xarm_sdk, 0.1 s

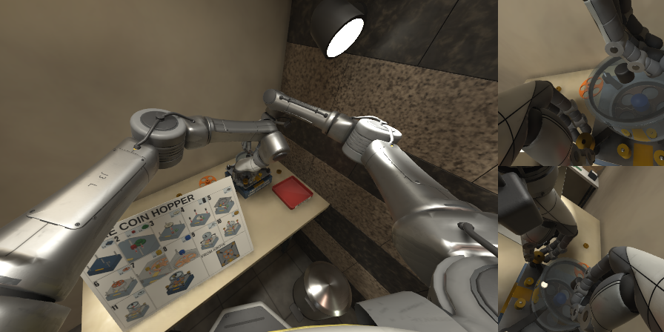R 708 -136 165, 1 1 -100, -21 98 1, 0, tips 18 46 131, 24 58 133, 6 61 133, -11 66 131. L 597 -78 110, 0 0 -100, -37 -93 0, 17, tips 16 -32 134, 25 -66 136, 6 -65 135, -11 -60 132. Base. Head -10 44. Camera 133 -15 648, 71 -12 -70, -17 -99 0
right.set_servo_cartesian([708.2, -136.0, 164.9, 179.4, 0.7, -167.8])
right.set_gripper_position(0)
right.move_thumb(18.1, 46.3, 131.1)
right.move_index(24.0, 58.0, 132.8)
right.move_middle(6.2, 61.4, 133.4)
right.move_ring(-10.9, 65.7, 131.4)
left.set_servo_cartesian([596.8, -77.8, 110.2, 179.8, 0.0, -21.7])
left.set_gripper_position(142)
left.move_thumb(15.6, -32.3, 133.9)
left.move_index(25.4, -66.3, 135.6)
left.move_middle(5.9, -65.4, 135.5)
left.move_ring(-11.2, -59.8, 131.5)
base.move(0.0, 0.0, 0.0)
head.move(-9.6, 44.0)

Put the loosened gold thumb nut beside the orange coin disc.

right.set_servo_cartesian([707.9, -138.5, 148.6, 179.6, 0.2, -167.8])
right.set_gripper_position(61)
right.move_thumb(16.1, 39.3, 133.1)
right.move_index(24.7, 62.4, 134.8)
right.move_middle(6.1, 63.3, 134.4)
right.move_ring(-10.9, 65.8, 131.4)
left.set_servo_cartesian([598.3, -77.9, 109.6, 179.8, 0.1, -21.7])
left.set_gripper_position(24)
left.move_thumb(17.6, -58.8, 124.4)
left.move_index(22.4, -49.2, 129.6)
left.move_middle(6.1, -57.9, 132.3)
left.move_ring(-11.3, -60.6, 131.5)
base.move(0.1, 0.1, 0.0)
head.move(-9.7, 44.1)
